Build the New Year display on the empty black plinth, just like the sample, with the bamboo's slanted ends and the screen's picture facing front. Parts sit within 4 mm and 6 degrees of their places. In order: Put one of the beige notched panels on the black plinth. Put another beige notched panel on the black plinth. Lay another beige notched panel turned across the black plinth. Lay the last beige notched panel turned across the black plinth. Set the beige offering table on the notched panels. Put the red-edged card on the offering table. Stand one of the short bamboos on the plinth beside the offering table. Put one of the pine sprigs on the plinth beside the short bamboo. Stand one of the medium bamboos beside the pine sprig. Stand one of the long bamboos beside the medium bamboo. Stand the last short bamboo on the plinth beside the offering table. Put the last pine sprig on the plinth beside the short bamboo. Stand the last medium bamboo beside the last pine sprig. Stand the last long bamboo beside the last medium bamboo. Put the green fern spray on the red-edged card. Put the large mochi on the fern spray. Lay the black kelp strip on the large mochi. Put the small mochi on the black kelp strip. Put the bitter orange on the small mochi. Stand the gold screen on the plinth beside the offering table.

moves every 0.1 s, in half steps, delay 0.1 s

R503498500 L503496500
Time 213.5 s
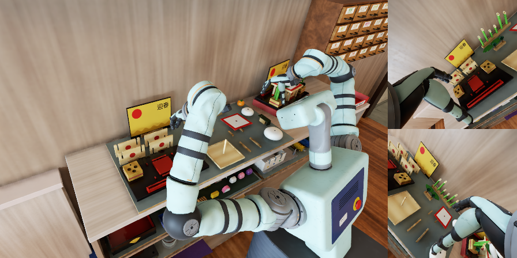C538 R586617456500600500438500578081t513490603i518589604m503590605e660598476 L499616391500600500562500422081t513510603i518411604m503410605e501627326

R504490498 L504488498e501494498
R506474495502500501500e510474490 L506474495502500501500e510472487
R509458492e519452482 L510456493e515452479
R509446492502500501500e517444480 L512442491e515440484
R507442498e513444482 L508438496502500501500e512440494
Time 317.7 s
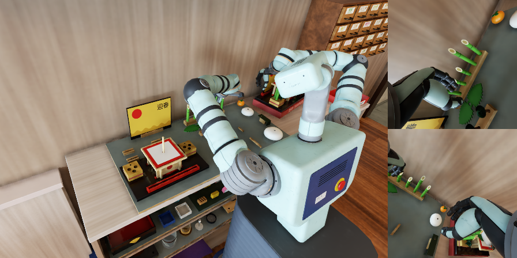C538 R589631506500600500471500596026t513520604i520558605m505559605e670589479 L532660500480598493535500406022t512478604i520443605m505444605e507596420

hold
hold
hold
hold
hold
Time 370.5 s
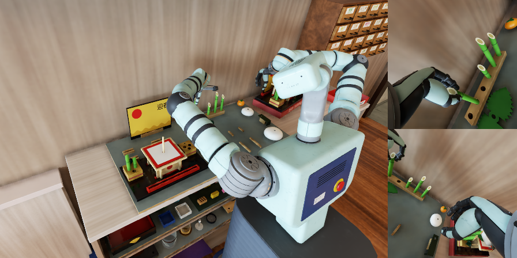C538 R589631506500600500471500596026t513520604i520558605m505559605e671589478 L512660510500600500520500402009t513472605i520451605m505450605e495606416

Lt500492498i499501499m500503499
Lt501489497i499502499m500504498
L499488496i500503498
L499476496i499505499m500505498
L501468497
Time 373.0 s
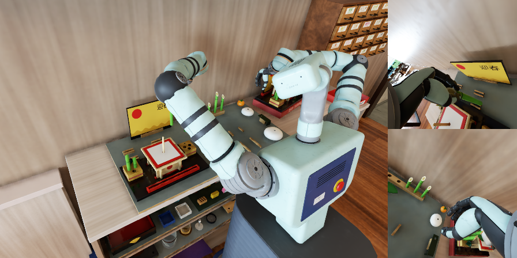C538 R589631506500600500471500596026t513520604i520558605m505559605e671589478 L482631462500600501600500509006t513469604i520453605m505450605e490576391

L461478428496422501500
L460478426497422499500
L458476424498422501500
L458476420498422501500
L456478417498422501500
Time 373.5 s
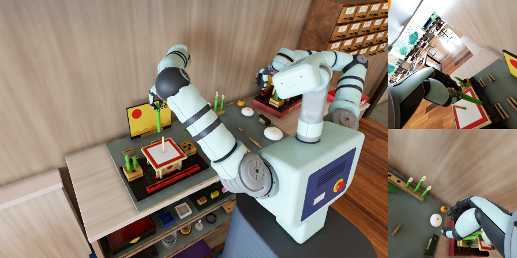C538 R589631506500600500471500596026t513520604i520558605m505559605e671589478 L471625442500600499567501574006t513469604i520453605m505450605e491572386

L451480410497422499500
L448486405497424499500
L450498408498432501500
L454510418498446501500
L463520435497460499500
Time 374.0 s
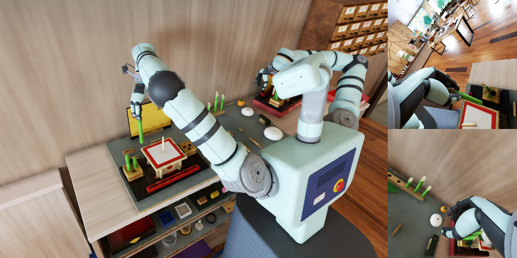C538 R589631506500600500471500596026t513520604i520558605m505559605e671589478 L457622419500600499502501600006t513469604i520453605m505450605e487571376

L476532454497472499500
L487546470498480501500t500491497i499504499m500506498
L494558485498486501500t499493498i499503499m500505498e461548485
L497570492500492500500
L499576496t499492498
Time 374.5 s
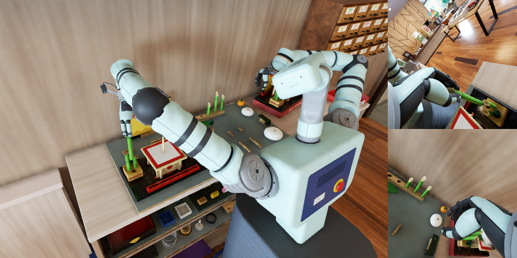C538 R589631505500600500471500596026t513520604i520558605m505559605e671589478 L450633408501600498476502597006t513470604i520453605m505450606e479579368

L502560496t500490497i499504499m500506497
L503538498t501489496m500507497
L503518498
Lt501489496i499505498
L502498499
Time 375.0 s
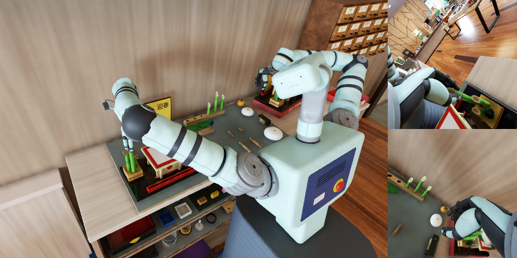C538 R588631505501600500471500596026t513520604i520558605m505559605e671589478 L450648408501600498475502597006t513469604i520453605m505450606e473588366

hold
Lt500491497i499503499m500506497
Lt500493498m500505498
Li500503499
hold
hold
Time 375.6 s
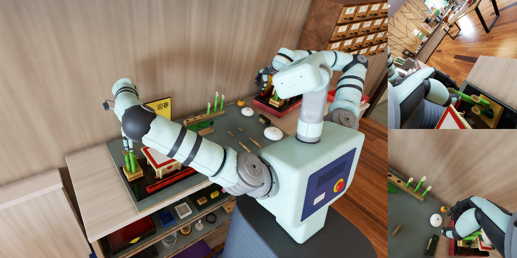C538 R588631505501600500471500596026t513520604i520558605m505559605e671589478 L450648408501600498475502597006t513470604i520453605m505450606e473589366

hold
L504496499
hold
hold
L502498499
hold
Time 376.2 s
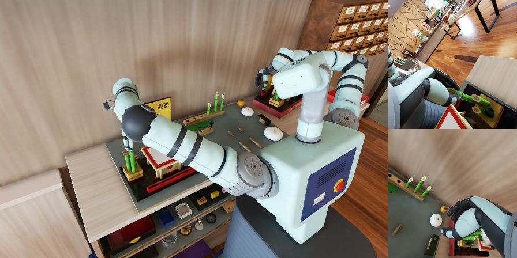C538 R588631505500600500471500596026t513520604i520558605m505559605e671589478 L450648408501600498475502597006t513470604i520453605m505450606e473588366

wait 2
L503496501
hold
L504498499
L503500498
L502502499
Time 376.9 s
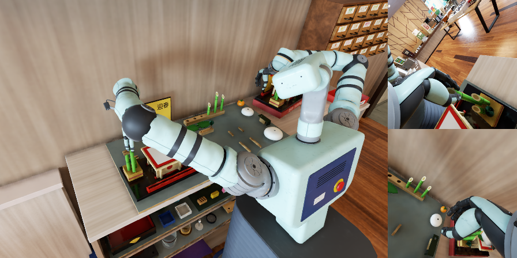C538 R588631505500600500471500596026t513520604i520558605m505559605e671589478 L450648408501600498475502597006t513470604i520453605m505450606e473589367

L502504499500502500500
L501504497
L501506497502502499500
L502506499502504499500
L501506497
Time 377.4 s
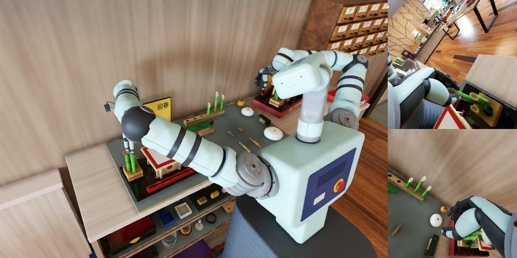C538 R588631505500600500471500596026t513520604i520558605m505559605e671589478 L450650408502600498477502597006t513470604i520453605m505450606e472590367

L501506497499502498500
L502506499499502498500
L500506500500504500500
L501506497
L501506497500502500500
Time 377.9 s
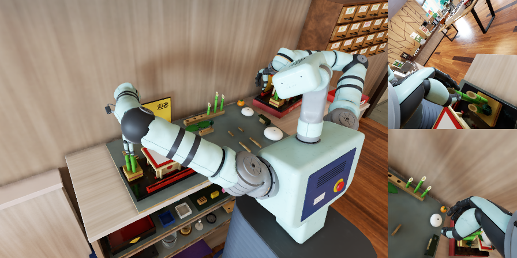C538 R588631506500600500471500596026t513520604i520558605m505559605e671589478 L450653408502600498480503598006t513470604i520453605m505450606e472591367

L502506499
L502506499
L502506499
L502506499
L503504498
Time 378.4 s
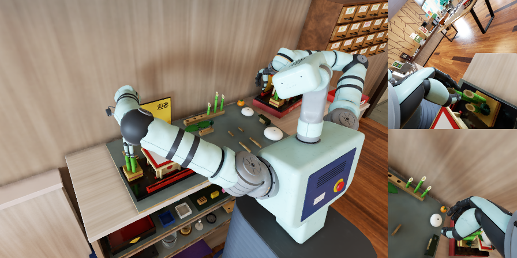C538 R588631505500600500471500596026t513520604i520558605m505559605e671589478 L450656408502600498480503598006t513470604i520453605m505450606e471592368

hold
L501498497
hold
L502498499t501492498i499503499
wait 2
Lt501496499i499502500m500503499
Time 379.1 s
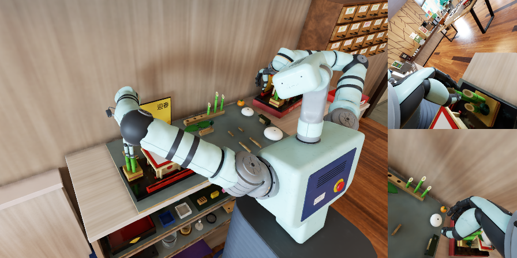C538 R589631505500600500471500596026t513520604i520558605m505559605e671589478 L450656408502600498480503598006t513470604i520453605m505450606e471593368

Lt499500500i501500500m500501500
Lt500501500i500499500m500499500
Lt500502500i500498500m500498500
Lt500502500i500497500m500497500
Lt500503500i500497500m500497500
Lt500506500i500493500m500494500
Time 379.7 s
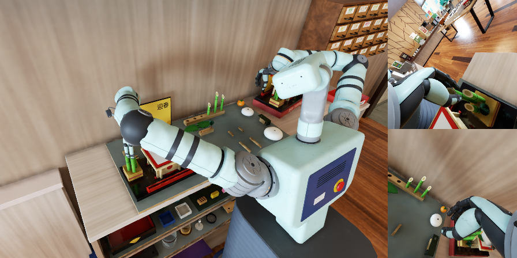C538 R588631505501600500471500596026t513520604i520558605m505559605e671589478 L450656408502600498480503598011t513472605i520451605m505447606e471593368

Lm500497500
hold
hold
Li500499500
hold
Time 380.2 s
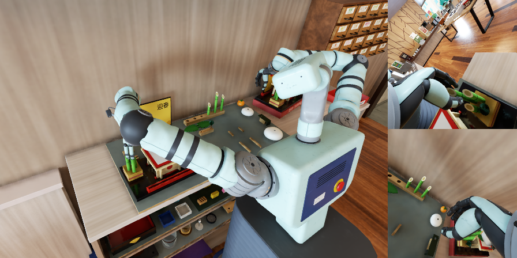C538 R588631505500600500471500596026t513520604i520558605m505559605e671589478 L450656408502600498480503598022t513478605i520444605m505443606e471593368

hold
hold
hold
hold
L503474498
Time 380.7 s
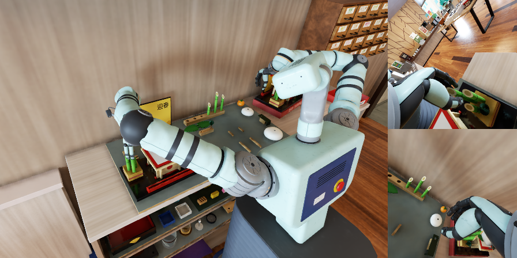C538 R588631505500600500471500596026t513520604i520558605m505559605e671589478 L450656408502600498480503598022t513478605i520444605m505443606e471593368

L503452498
L503446501500502500500
L505450504500504500500
L512462514500508500500
L521474527501512502500
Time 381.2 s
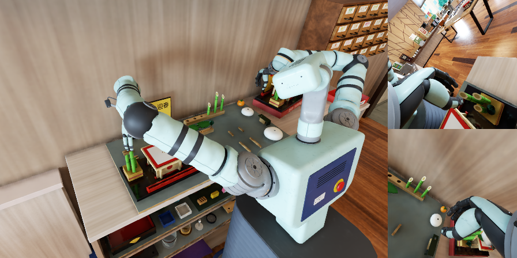C538 R589631505500600500471500596026t513520604i520558605m505559605e671589478 L451645409503600498482502598022t513478605i520444605m505443606e474587368

L538484552499522503500
L553494575499534503500
L567500595501550504500
L574504602501564504500
L576506601503572505500
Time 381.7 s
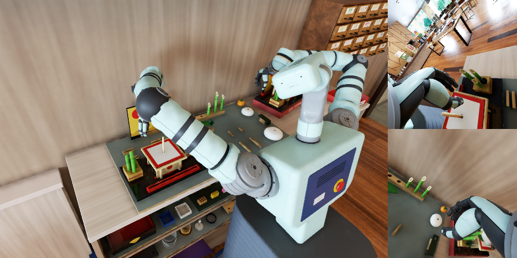C538 R588631506501600500471500596026t513520604i520558605m505559605e671589478 L464643429499600498516503599022t513478605i520444605m505443606e479583380

L572506599505578504500
L567506592505580504500e528508556
L561506587507580503500
L557506584507580503500
L558504582508580502500
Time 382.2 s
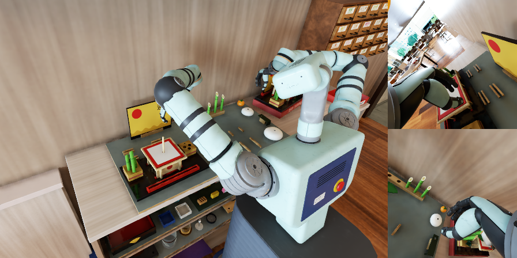C538 R589631506500600500471500596026t513520604i520558605m505559605e671589478 L483646455495600503579502561022t513478605i520444605m505444606e488583397

L558504582510580500500
L555504581510580500500
L555504581509580499500
L556504583509580499500
L556504586508580497500
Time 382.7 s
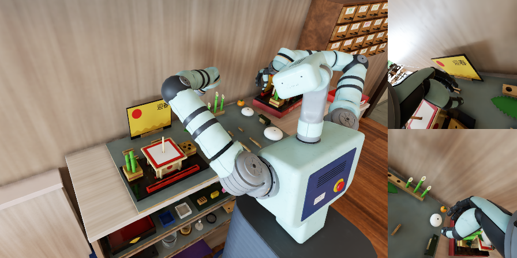C538 R589631506500600500471500596026t513520604i520558605m505559605e671589478 L500648478500599511599501489022t513478605i520444605m505444606e493586404

L558504589508580494500
L562506596508580494500
L566506601508578494500
L568510604508572494500
L564518602508562494500
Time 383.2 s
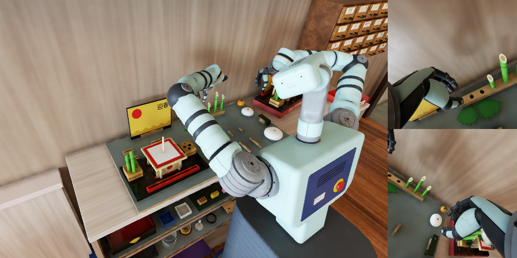C538 R589631506500600500471500596026t513520604i520558605m505559605e671589478 L519650505513599510565499424022t513478605i520444605m505444606e496596413

L552532583507546496500
L536542557505532497500
L519540531505520497500
L505534511504510499500
L498518501
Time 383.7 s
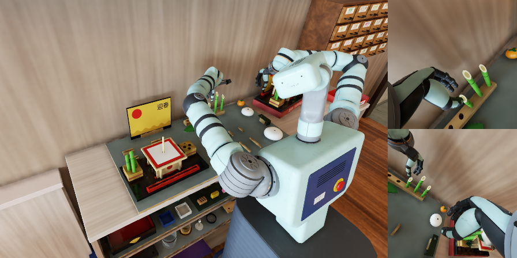C538 R589631506500600500471500596026t513520604i520558605m505559605e671589478 L531661522519598506536499407022t513478605i520444605m505444606e508612425

L499506498502500499500
hold
hold
hold
hold
hold
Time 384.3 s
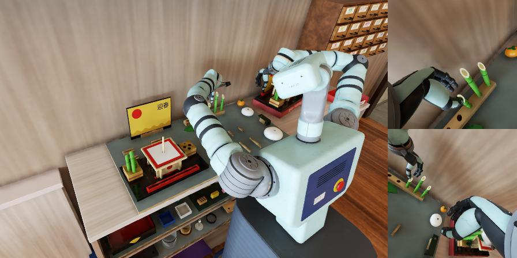C538 R589631506500600500471500596026t513520604i520558605m505559605e671589478 L531663523520598507535500407022t513478605i520444605m505444606e508614426

hold
L498496494
hold
L497496495
hold
hold
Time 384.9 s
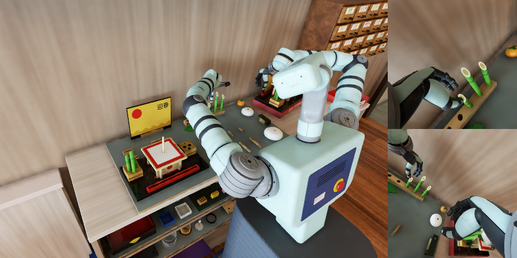C538 R589631506500600500471500596026t513520604i520558605m505559605e671589478 L530663522520598507536500407022t513478605i520444605m505444606e508614426

hold
L501510494
L499524496501498502500
L499534496
L499538496
L499532496
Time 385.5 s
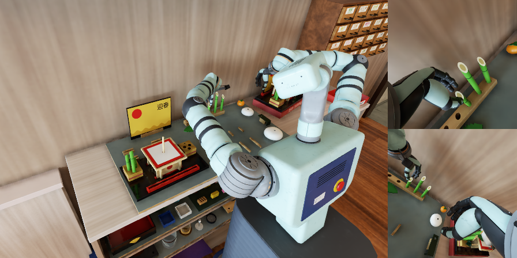C538 R589631506500600500471500596026t513520604i520558605m505559605e671589478 L530668522519598507536500407022t513478605i520444605m505444606e508617426

L499520496
L499508496
hold
hold
Lt500496500i500503500m500504500
Lt500494500i500505500m500506500
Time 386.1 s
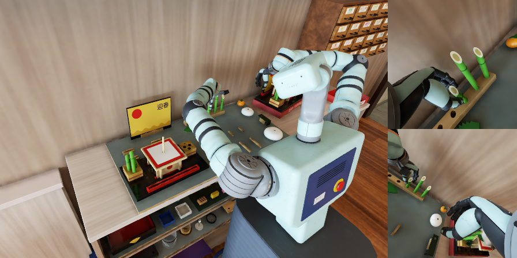C538 R589631506500600500471500596026t513520604i520558605m505559605e671589478 L530674522519598507536500407022t513478605i520444605m505444606e508620426

Lt500494500m500506499
Lt500494500i500505500m500506499
Lt500495500i500505500m500506500
Lt500495500i500505500
Lt500497499i499501500m500501500
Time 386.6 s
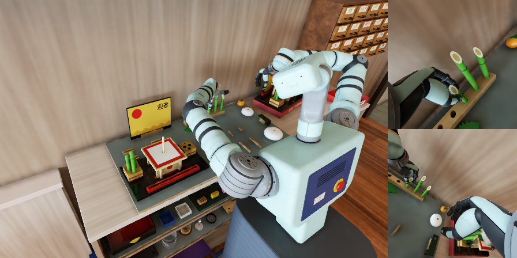C538 R589631506500600500471500596026t513520604i520558605m505559605e671589478 L530673522519598507536500407009t513472605i521450606m505451606e508620426

Lt501492497i499503499m500502498
Lt501487495i498505498m500504497
Lt501486495i499506497
L499494496t501488496m500505497
L499482496m500506497
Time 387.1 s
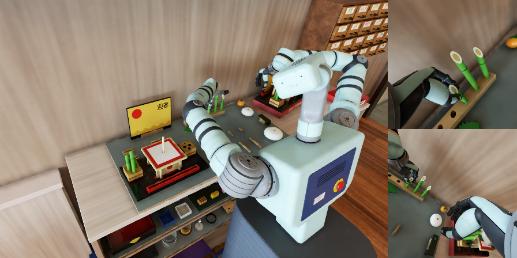C538 R589631506500600500471500596026t513520604i520558605m505559605e671589478 L530674522519598507536500407007t513470604i520450606m505451606e508620426

L499470496
L499466496
L499468496
L499478496
hold
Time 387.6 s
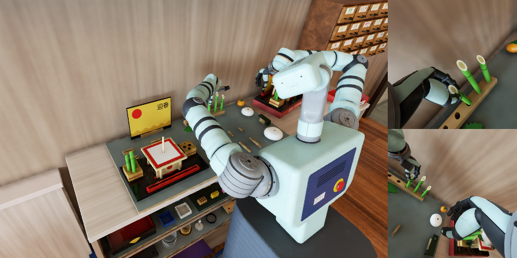C538 R589631506500600500471500596026t513520604i520558605m505559605e671589478 L530667522519598508536500407007t513470604i521450605m505451605e507616426

L501496497
hold
hold
hold
L497480488502492499500
